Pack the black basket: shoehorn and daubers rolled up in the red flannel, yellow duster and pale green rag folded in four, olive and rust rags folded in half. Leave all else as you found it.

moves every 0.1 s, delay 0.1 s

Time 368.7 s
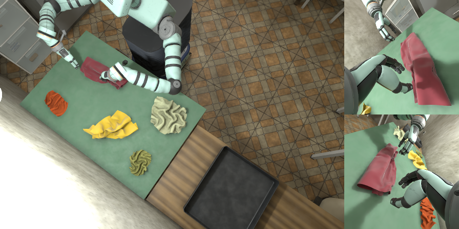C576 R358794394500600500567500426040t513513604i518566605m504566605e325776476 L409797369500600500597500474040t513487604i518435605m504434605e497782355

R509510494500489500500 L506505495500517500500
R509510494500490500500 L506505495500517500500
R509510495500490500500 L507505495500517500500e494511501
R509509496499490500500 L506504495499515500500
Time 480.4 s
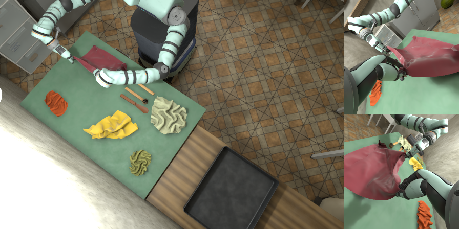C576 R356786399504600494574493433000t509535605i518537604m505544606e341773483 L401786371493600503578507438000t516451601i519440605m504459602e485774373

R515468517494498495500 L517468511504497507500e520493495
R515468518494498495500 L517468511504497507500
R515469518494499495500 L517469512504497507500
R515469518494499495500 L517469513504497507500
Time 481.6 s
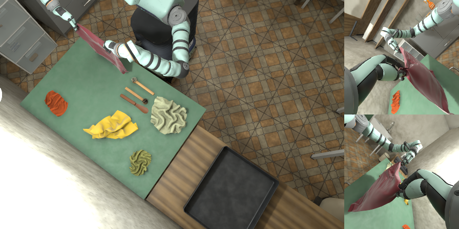C576 R375747423520594472572466439000t509535605i518537604m505544606e337761502 L422747391467594512579534450000t516451601i519440605m504459602e508762371

R514472520497500497500 L516473519502499503500
R512476518497500497500 L514475516501499503500
R511478516497500498500 L512478515501499503500
R509481514498500498500 L511481513501500503500
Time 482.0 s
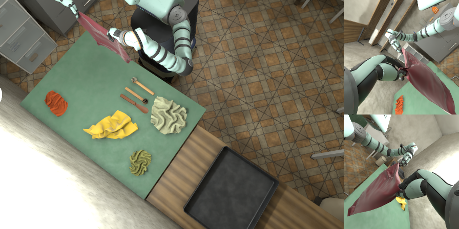C576 R381736432524591467570461441000t509535605i518537604m505544606e337757505 L428736398462591513578539452000t516451601i519440605m504459602e512757372

R508484512499500498500 L509484511501500502500
R505490507499500499500 L505491506
hold
L501499501
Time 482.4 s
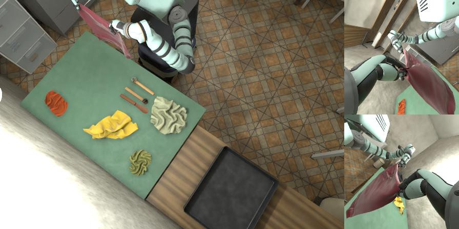C576 R383731435525590465569458441000t509535605i518537604m505544606e337755507 L431731402460590513578542453000t516451601i519440605m504459602e513755373

L501499501
hold
hold
hold
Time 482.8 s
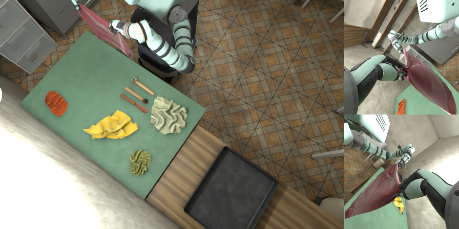C576 R383731435525590466569458441000t509535605i518537604m505544606e337755507 L431731402460590514578542453000t516451601i519440605m504459602e513755373

hold
hold
hold
hold
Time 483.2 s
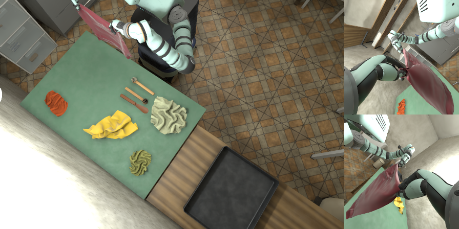C576 R383731435525590466569458441000t509535605i518537604m505544606e337755507 L431731402460591514578542453000t516451601i519440605m504459602e513755373

hold
hold
hold
hold
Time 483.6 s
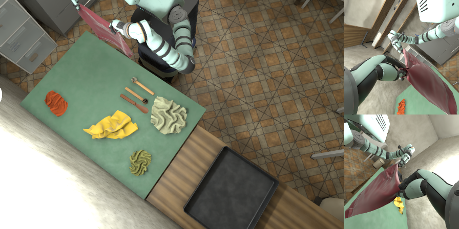C576 R383731435525590466569458441000t509535605i518537604m505544606e337755507 L431731402460591514578542453000t516451601i519440605m504459602e513755373

hold
hold
hold
hold
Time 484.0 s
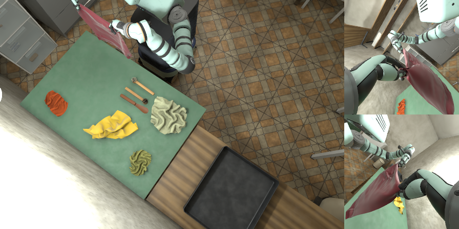C576 R383731435525590466569458441000t509535605i518537604m505544606e337755507 L431731402460591514578542453000t516451601i519440605m504459602e513755373

hold
hold
hold
hold
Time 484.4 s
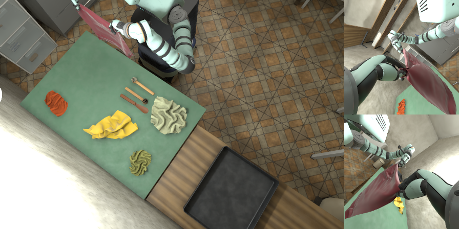C576 R383731435525590466569458441000t509535605i518537604m505544606e337755507 L431731402460591514578542453000t516451601i519440605m504459602e513755373

R502504502501500500500 L501510502500500499500
R502509502502499501500 L500522503499499497500
R502512502503499502500 L500528503498499495500
R502514502503499502500 L500532504498500494500
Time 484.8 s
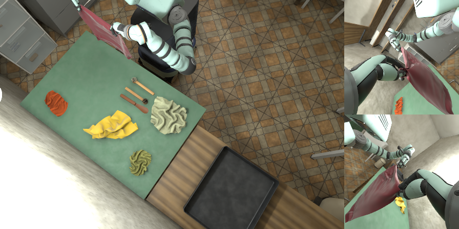C576 R384735436524592468570461441000t509535605i518537604m505544606e337756508 L431740403463592512580538453000t516451601i519440605m504459602e515758372

R502515502503499501500 L500534504498500494500
R501515501503499501500e499504504 L500533504499500494500
R500517499504499502500e499505501 L498533501498499494500
R498519496504499504500e499506497 L496533498498499494500
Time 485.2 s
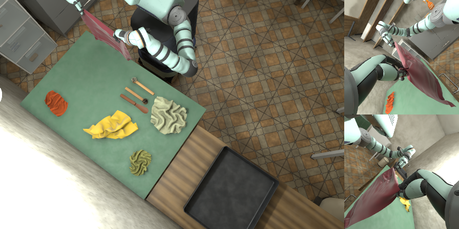C576 R384743436523594473572465440000t509535605i518537604m505544606e336759509 L430756403472596509583529452000t516450601i519440605m504459602e517764372

R494523490503500505500 L493531493498498495500
R491526486503500505500 L490528489497497495500
R489526483503500505500 L489525486497497496500
R488524481502501505500 L489522485498498497500
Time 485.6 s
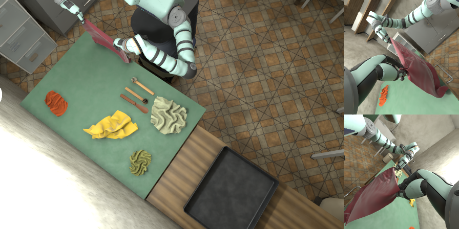C576 R379755430516596478574474439000t509535605i518537604m505544606e336762507 L426769399479598505587521455000t515450601i519440605m504459602e515769371

R487522479501501506500 L489519485498498497500
R486521478500501506500 L489517484498498497500
R486521479500501505500 L489516484498498497500
R486521479500501505500 L489516484497498497500
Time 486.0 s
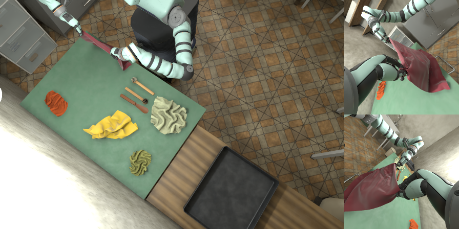C576 R373765420508597479575480437000t509535605i518537604m505545606e336767501 L421778391484599502589516456000t515450601i519440605m504459602e511773371

R486521478500500505500 L489516484497498498500
R486521478500500505500 L489516484498498498500
R486522478500501505500 L488516483498498497500
R487521478500501505500 L488516484497498497500
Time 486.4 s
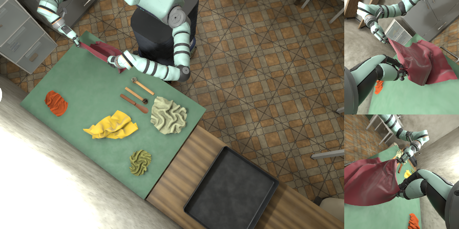C576 R366776410501598480576486437000t509535605i518537604m505545606e337771494 L416786383488599499590510458000t515450601i519440605m504459602e507776370

R487521478500501505500 L489515484497497498500
R486521479499501505500 L489514483498497498500
R486522479499501505500 L488514483498498498500
R486522479499501505500 L488514483498498497500
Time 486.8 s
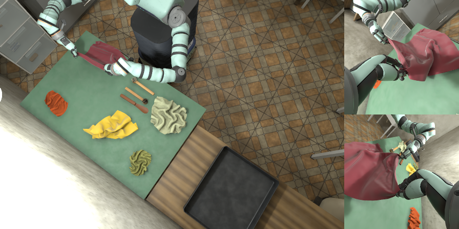C576 R359786400495598480577491436000t509535605i518537604m505545606e340776487 L410794375492600496592506461000t515450601i519440605m504459602e501778371

R486522479499501505500 L488514483498497497500
R486522479499501505500 L489513483497497498500
R487521480499501505500 L489512484498498498500
R488520481499501505500 L489512485498498498500
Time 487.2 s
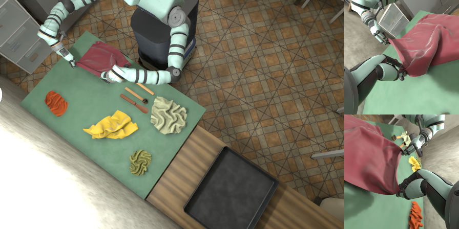C576 R353797390488597480577496436000t509535605i518537604m505545606e343780480 L405800367497600494593500464000t515450600i519440605m504459602e495780372

R489518483499501504500 L490511486498498498500
R491515485499501504500 L492509488498498499500t502479486
R493511488499501504500 L493506491498498499500
R495508491 L495504493
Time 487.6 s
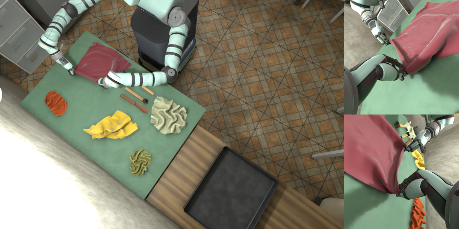C576 R348804383483596480576500435000t509535604i518537604m505545606e346783474 L401805361500600491594497467000t515450601i519440605m504459602e490781373

R498504496 L498502497
R499500500
L501498501
hold
R501498501500500501500
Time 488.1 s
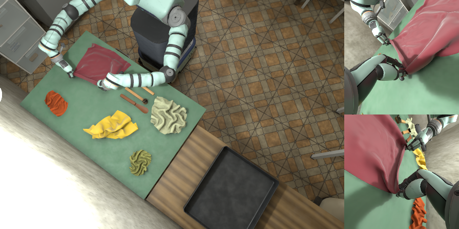C576 R347806382482596479576500435000t509535604i518537604m505545606e347783473 L400806360500600491595497467000t515450601i519440605m504459602e489781373

hold
Rt508531483i498484491m500489494 Lt501483489i498518494m500502499
Rt506511494i500501499m499501498 Lt499503500i498509498m499491502
Rt504486500i500521502m498512499 Lt498526504i498498500m499480504
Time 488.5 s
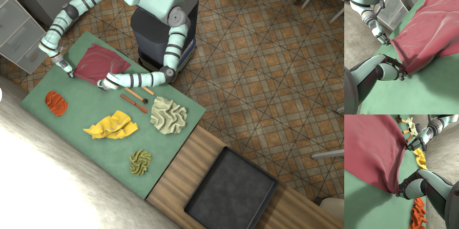C576 R347806382481596479576501435000t509535604i518538604m506546606e347783473 L400806360500600491595497467000t515450601i519440605m504458601e489781373

Rt504477501i500526502m499519500 Lt497537504i498495500m499476504
R501498501t505474501i499526501m498519500 Lt497537502i499492500m500478502
Rt501485500i500514499m499511500 Lt499521500i500495500m500490500
Rt500495499i500505499m499504500 Lt500507500m500498500
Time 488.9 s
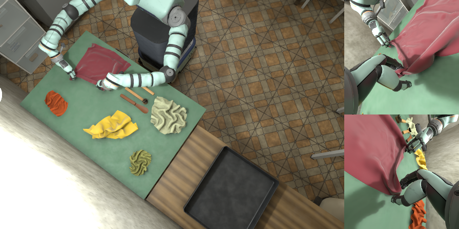C576 R347806382481596479576501435040t513512605i517565605m503565605e347783473 L400806360500600491595497467040t513487604i517434605m503433605e489781373

hold
Rt500501500 Lt500499500
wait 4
R501497501 L501497501
hold
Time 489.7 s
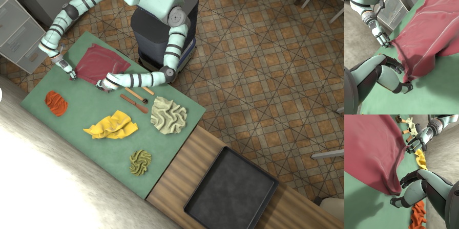C576 R347806382481596479576501435040t513513604i518566605m503566605e347783473 L400806360500600491595497467040t513487604i518434605m503434605e489781373

R501496501 L501496501
R501495501 L501495501
R501494501 L501494501
R501488502501500499500 L501488501
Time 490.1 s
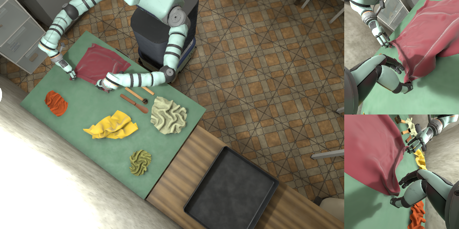C576 R347804382482596479576501435040t513513604i518566605m503566605e347782473 L400805360500600491595497467040t513487604i518434605m503434605e489781373

R500479503502500497500 L502479502501502501500
R504476510504500496500 L505476507502504502500
R512479520505500496500 L510479516503505502500
R518485529505500496500 L515486524502505500500
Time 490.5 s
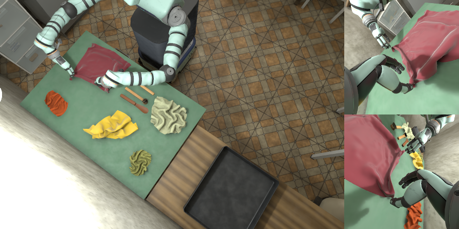C576 R349796386486598485576500435040t513513604i518566605m503566605e346777474 L402796364498600494593500463040t513487604i518434605m503434605e490777372

R521492535504499496500 L518493529502505499500
R523497538504499496500 L518496532502505499500
R524498538505499496500 L518498532502505499500
R525498537505499496500 L519498531503505499500
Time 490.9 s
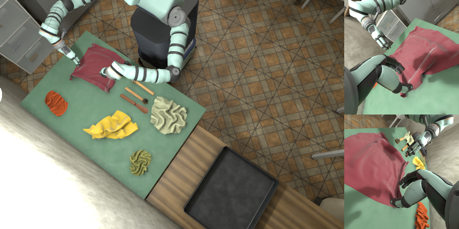C576 R359794402491599490576500436040t513513604i518566605m503566605e340778486 L410795377498600495590500456040t513487604i518434605m503434605e498777371

R525498537504499496500 L519498531503505499500
R524498538504499496500 L519498532502505499500
R524498538505499496500 L519498531502505499500
R523500536505499496500 L518500530502505499500
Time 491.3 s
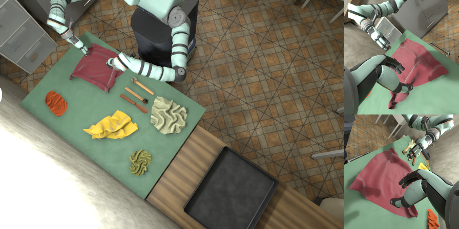C576 R369794418496600496577500436040t513513604i518566605m503566605e336777499 L418794390499600498586500450040t513487604i518434605m503434605e505777371

R522504533504499496500 L516504528502505499500
R518511527503499497500 L514510524502504499500
R514517521 L511517520501504499500
R511519516 L508519516
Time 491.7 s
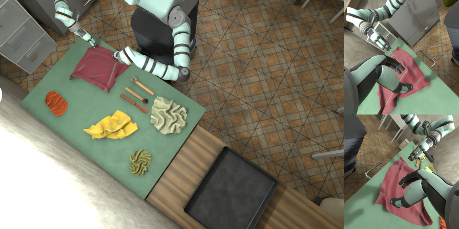C576 R377799430499600499578500437040t513513604i518566605m503566605e335778508 L424799401500600499583500444040t513487604i518434605m503434605e509780371

R508517512 L506517513501502499500
R505511508 L505511509
L503504504500501500500
R501500501
